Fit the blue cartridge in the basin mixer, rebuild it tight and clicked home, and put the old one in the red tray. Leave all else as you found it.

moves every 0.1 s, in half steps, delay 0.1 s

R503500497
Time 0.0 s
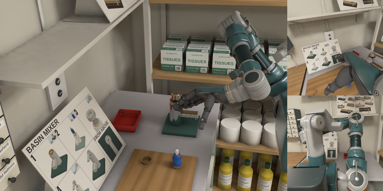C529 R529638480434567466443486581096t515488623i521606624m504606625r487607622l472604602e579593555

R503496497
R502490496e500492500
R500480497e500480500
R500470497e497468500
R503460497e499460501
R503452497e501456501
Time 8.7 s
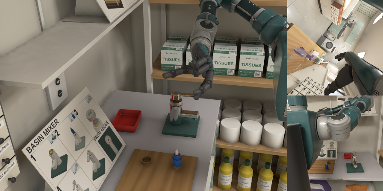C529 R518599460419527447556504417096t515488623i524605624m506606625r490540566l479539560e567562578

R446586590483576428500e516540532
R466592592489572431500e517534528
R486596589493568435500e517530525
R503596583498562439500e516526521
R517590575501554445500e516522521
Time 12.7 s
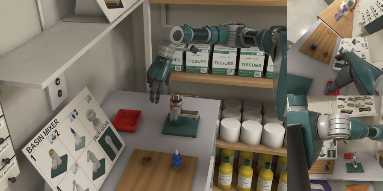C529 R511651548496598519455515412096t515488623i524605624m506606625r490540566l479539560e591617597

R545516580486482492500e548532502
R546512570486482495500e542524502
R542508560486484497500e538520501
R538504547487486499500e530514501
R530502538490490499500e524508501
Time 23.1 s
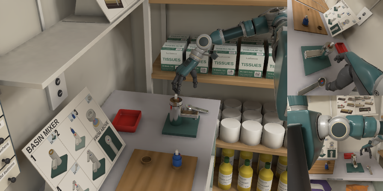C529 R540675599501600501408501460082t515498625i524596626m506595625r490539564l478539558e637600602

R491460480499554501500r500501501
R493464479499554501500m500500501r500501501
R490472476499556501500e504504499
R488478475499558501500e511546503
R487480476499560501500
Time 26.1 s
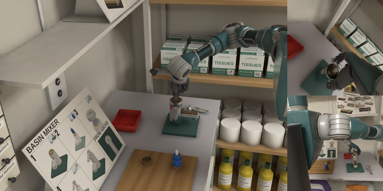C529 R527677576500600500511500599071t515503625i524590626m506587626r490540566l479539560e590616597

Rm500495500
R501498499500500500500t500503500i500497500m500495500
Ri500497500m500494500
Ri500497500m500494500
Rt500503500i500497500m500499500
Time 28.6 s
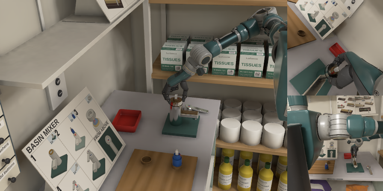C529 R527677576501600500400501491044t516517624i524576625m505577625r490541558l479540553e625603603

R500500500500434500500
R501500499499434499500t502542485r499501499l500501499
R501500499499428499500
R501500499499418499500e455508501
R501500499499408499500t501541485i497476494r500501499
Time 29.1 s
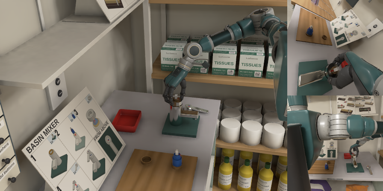C529 R527677576500600501423500437044t517517624i524576625m505577625r490542556l478541551e621604604

R501500499500398497500e421514496
R501500499500388497500
R501500499500380497500e394518483
R503500497500378497500
R503500497500378497500e396506472
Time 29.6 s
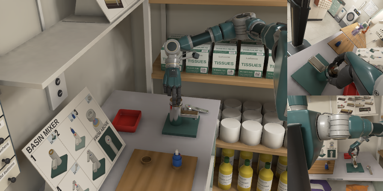C529 R527677576499600500505500400044t516518624i524576625m505577625r490543556l478542551e602607602

R503500497500380497500
R503500497503398497500
R503500497503420497500
R503500497503454497500
R503500497501480499500
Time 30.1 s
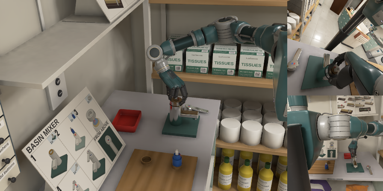C529 R527677576499600500579500438044t515517624i524576625m505577625r490543556l478542551e583608596

R503500497501496499500
hold
hold
R501502499t501524495i499487498m501488497
R501502499500498500500t500502500i500499500m500499500
R501502499500496500500t500499500i500501500m500501500
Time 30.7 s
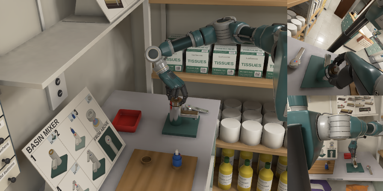C529 R527677576500600500581500441045t515517624i524576625m505577625r490543556l478542551e581609595

R501504499500500500500t500499500i500502500m500501500
R500504497501524499500t500499500i500502500m500501500
R501502499503554500500t500498500i500502500m500502500e527496512
R503500497501586501500t501491499i499507500m500507500r500498502l500499501
R504496499500606503500i499508500m501509500r500498506l501498505
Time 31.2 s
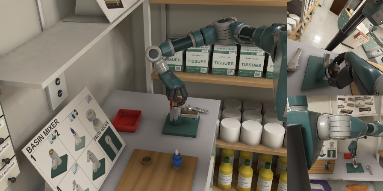C529 R527678576501600500571500430051t514514624i525580625m505580625r490543556l478542551e583609596

R506498497499618501500t500495500i499507500r500499505l500499504e591498530
R503496497499620501500t500500501i500501500m501501500r500500504l500499503
R501498496499622501500i500497500m500496500r500500502l500500502
R501496496500620503500t500502500m500496500r500500502
R503496497500610503500r500500502l501500502e588476510
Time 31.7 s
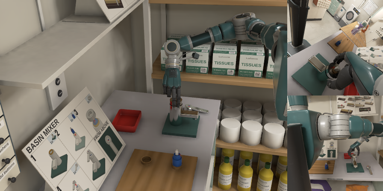C529 R527678577500600501482501402064t515508625i524587625m506587625r490541562l478540555e605607602

R501496496500600503500r500500502
R501498496499590501500r500500502l500500502
R500498494499578501500r500500502l500500502
R501496496500570503500r500500502
R500498494501566501500
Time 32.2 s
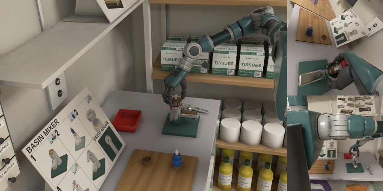C529 R527678577501600500414501448061t515509624i524585625m506585625r490541565l478540558e622602604

R503498494500566500500
R500498494500566500500
R501498496499566501500
R500500497501570501500
R500500497501584501500
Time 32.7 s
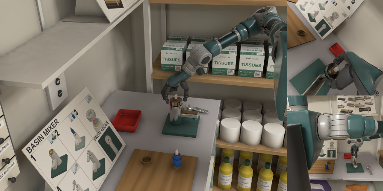C529 R528678576501600500400501502061t515509624i524585625m506585625r490541566l478540559e624603603

R499498496501598501500
R499498496499610501500e425528497
R499498496500616500500
R500498497500620500500
R501500496501620499500e394538475
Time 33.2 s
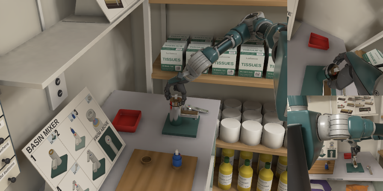C529 R527677576499600499435500576061t515509624i524585625m506585625r490541566l478540559e610609603

R503502497501606499500
R503500494500582497500
R504500496500550497500
hold
hold
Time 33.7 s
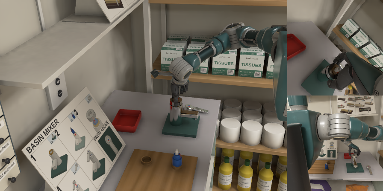C529 R527677576499600500509500600061t515509624i524585625m506585625r490541566l478540559e591616597

hold
hold
Rt500505500i500496500m500495500
R503500497i500495500
R503500497500498500500t500505500i500495500m500495500
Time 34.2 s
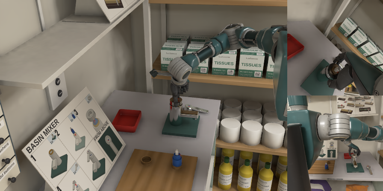C529 R527678576500600500510500599056t515511624i524583625m506583625r490541566l478540559e591617597

R503500497500496500500t500504500i500495500m500495500
R503498497t500504500i500495500m500495500
R503498497500494500500t500501500i500499500m500499500
R501498496500478500500t500510499i500496500m500496499r500500499l501500499
R500498497500456500500t500520497i499491499m500491498r500500497l501500497e529478514
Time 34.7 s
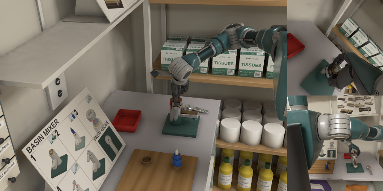C529 R527678576500600500506500600050t516514624i524579626m506579626r490541566l478540559e591616597

R501498499500424500500t501526495i499487498m500487497
R501498499500398500500r500500497
R503498500500382500500t502527494i499486497m500486496r500500497l500500498
R503498500500380500500l500500498
R503498500500386500500r500500497l500500498
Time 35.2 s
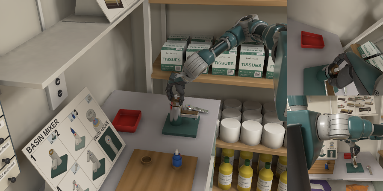C529 R527678576501600500435500576046t515516624i524577625m506577625r490540562l479540555e607610602

R503500500500394500500i498487498r500500497l500501498
R503500500500406500500
R503500500499420501500r500501497l500501498
R503500500497428500500
R501500501499432499500
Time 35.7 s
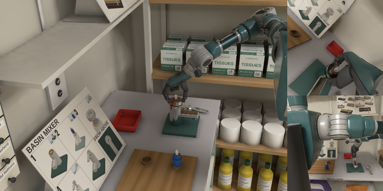C529 R528678576500600501400500504046t516516624i524577625m506577625r490541558l478541552e624603603

R501500501499434499500r499501499l500501499
R501500501500434500500
R501500501500434500500e479500502
R501502501500428497500r500501499
R500500500500420497500
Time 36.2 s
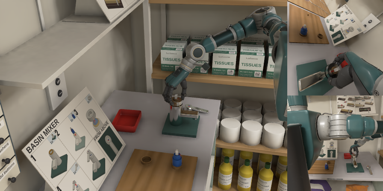C529 R528677576499600501415500448045t517517624i524577625m506577625r490542556l478542551e623603603

R501502499500412497500
R501502499500402497500
R501502499500390497500
R501502499500382497500t499526494
R501502499500378497500
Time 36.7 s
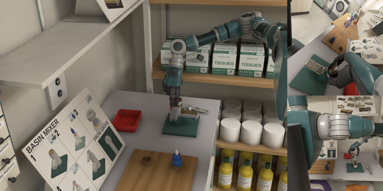C529 R527677576499600500481500402045t517517624i524577625m506577625r490543556l478542551e608607603

R500502497501378496500
R500502497503380497500e398500468
R500502497501396499500
R500502497501416499500
R500502497501450499500
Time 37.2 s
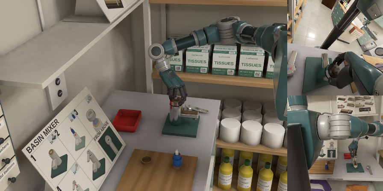C529 R527677576500600499570500429045t515517624i524577625m506577625r490543556l478542551e585609597

R500502497503478500500
hold
hold
R501498499500500500500
hold
hold
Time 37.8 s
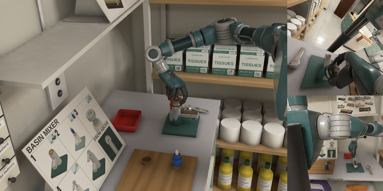C529 R527677577500600499581500441045t515517624i524577625m506577625r490543556l478542551e581609595

R501500496
R503498497500500500500
hold
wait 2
R500500497503500500500t502521495i499489498m500489497
R500502497503498500500t501508499i500496499m500496499
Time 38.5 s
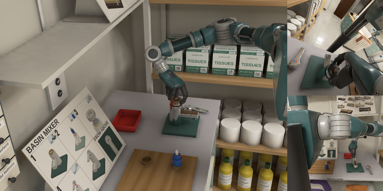C529 R527677577500600499581499441045t514517624i524577625m506577625r490543556l478542551e581609595

Rt500499500i500501500m500501500
R500502497501502501500t500499500i500501500m500501500
R501500499501522501500t500498500i500502500m500502500
R503500497501550501500t500498500i500502500m500502500
R503500497501582501500t500494500i499504500m500505500r500500501l500500501
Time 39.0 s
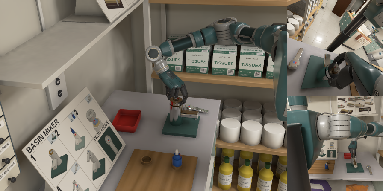C529 R527677577500600500575500434051t515515624i524580625m506580625r490543556l478542551e582610595

R503500497500606500500t500494500i499506500m500507500r500500503l501498503e571496527
R503498497500618500500t500496500m500505500r500499504l500499503
R503498497500622503500i500501500m500501500r500498507l501498505
R503496497500622503500r500499504
R503496497500620503500r500501504l500500503e601474517
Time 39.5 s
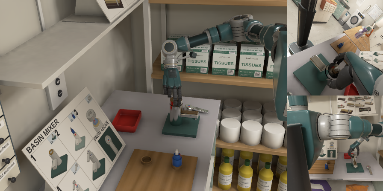C529 R527678576500600501492501400062t514509624i524585625m506586625r490541562l478540556e600609601

R501496496499610501500r500500502l500500502
R501498496500602503500r500499503
R501500496500592503500
R501498496500580503500l501500501
R501498496501570501500
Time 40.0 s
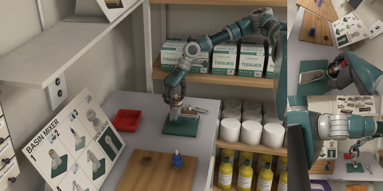C529 R527678576501600500417501444061t514509624i524584625m506585625r490540566l478540558e620604604

R501496496500566500500
R501498496499566501500
R501498496499568501500
R501500496501568501500
R500498494501572501500
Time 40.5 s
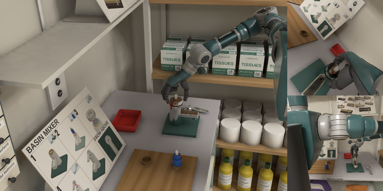C529 R528677576501600500400501498061t514509624i524584625m506585625r490540566l479540559e625603603

R499498496501584501500
R500498497500596500500
R500498497500608500500
R500500497500616500500e405538489
R499500496500620500500
